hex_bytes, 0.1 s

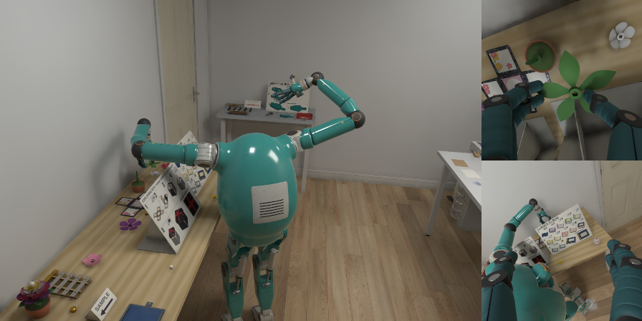R 209 515 1947, -85 50 15, 38 40 84, 126, tips 0 -75 146, 12 74 147, -12 74 147. L -529 904 1909, 1 100 -5, 51 4 86, 58, tips 0 40 145, 12 -35 147, -12 -34 147. Base. Camera 1068, 1 42 91, 100 -1 0

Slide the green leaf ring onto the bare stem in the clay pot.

8008008008008008000008008008008008008008008008008007FD7FA8078097FEAA4800800800800800800800800800800800800
